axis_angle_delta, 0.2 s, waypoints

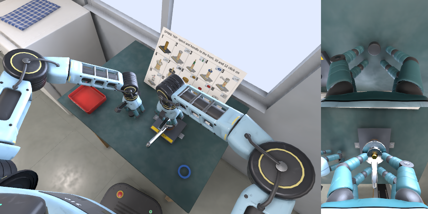R 490 -23 141, 9 -2 -100, -20 -98 0, 24, tips 18 -20 131, 19 21 132, -19 13 129, -19 -13 129. L 505 160 15, 0 0 -100, 30 95 -1, 46, tips 19 32 131, 19 -31 131, -19 -22 130, -19 22 130. Base. Camera 193 -96 757, 46 17 -87, 43 -90 5

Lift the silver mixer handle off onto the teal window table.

right position: 0.0 0.0 0.1; rotation: 0.16 0.99 -0.02 0.6; gripper: 0.9; thumb: 0.0 1.8 -0.8; index: 0.0 -2.9 -1.5; middle: 0.0 -2.0 -1.1; ring: 0.0 2.0 -1.1
left position: 0.0 0.0 0.0; gripper: 5.2; thumb: 0.0 0.3 0.0; index: 0.0 -0.3 0.0; middle: 0.0 -1.1 0.1; ring: 0.0 1.1 0.1
base: 0.0 0.0 0.0
